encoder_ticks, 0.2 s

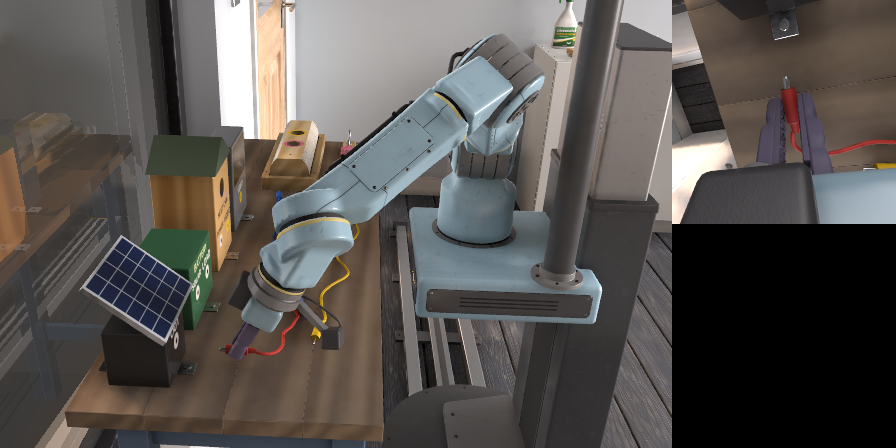R joints -85 56 -43 78 2 47 40, 434 544 46, 48 1 -88, 1 -100 0, 11. Torso joints 466. Base. Camera 287 1250 553, 4 -90 -43, -100 -5 2
1079,2680,1563,2937,2069,2583,2502,11,466,0,0,2048

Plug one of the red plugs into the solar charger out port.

1112,2695,1570,2877,2058,2623,2482,0,466,0,0,2048
